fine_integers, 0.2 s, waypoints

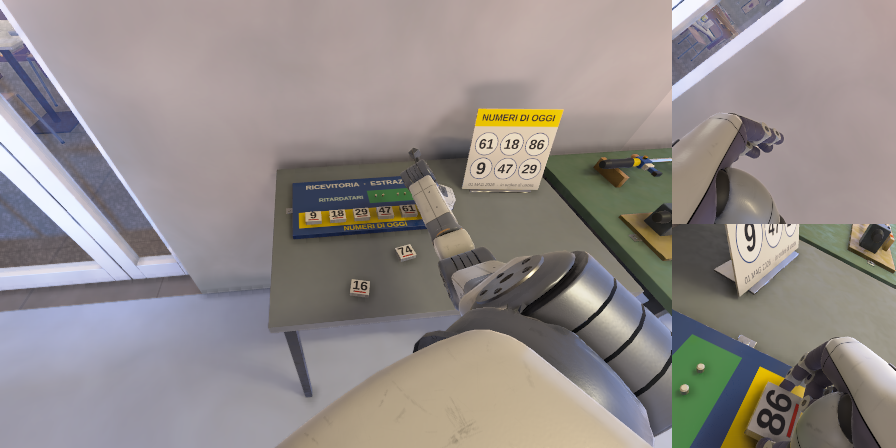R 435 -723 38, 21 -15 -97, -57 -82 0, 29, tips 15 16 124, 15 76 125, 6 44 71, -10 41 63, -21 39 57. L 528 48 594, 21 -97 11, -98 -21 -4, 96, tips 15 12 123, 21 -106 124, 4 -106 125, -13 -107 122, -28 -104 102. Base. Head -40 48. Camera 111 -50 712, 52 -43 -74, -64 -77 0
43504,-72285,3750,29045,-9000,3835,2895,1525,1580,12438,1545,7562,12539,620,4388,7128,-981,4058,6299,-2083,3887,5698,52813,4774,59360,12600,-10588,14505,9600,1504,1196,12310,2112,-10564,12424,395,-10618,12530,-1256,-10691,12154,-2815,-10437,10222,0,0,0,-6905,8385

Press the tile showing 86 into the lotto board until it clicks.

43505,-72285,3951,29045,-8997,3843,1422,1617,3139,12146,1674,6078,12238,620,4389,6826,-984,4063,6095,-2008,3989,5429,52803,4780,59359,12599,-10588,14505,9600,1503,1196,12310,2112,-10563,12425,395,-10616,12531,-1257,-10691,12154,-2815,-10436,10223,4,1,1,-6907,8381
